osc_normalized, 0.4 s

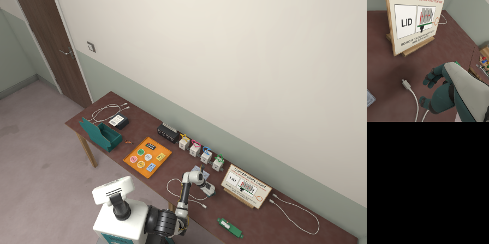R 401 -385 91, 3 4 -100, -14 -99 -5, 26, tips 15 26 124, 24 67 125, 7 68 125, -10 41 66, -21 39 59. Base. Camera -302 -286 1617, 65 10 -76, 20 -98 4

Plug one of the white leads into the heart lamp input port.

[-0.059, 0.008, -0.050, -0.161, -0.315, -0.512, 0.46, 0.000, 0.000, 0.000, 0.000, 0.000, 0.000, 0.000, 0.000, 0.000, 0.000, 0.000, 0.000, 0.000, 0.000, 0.000, 0.000, 0.000, 0.000]
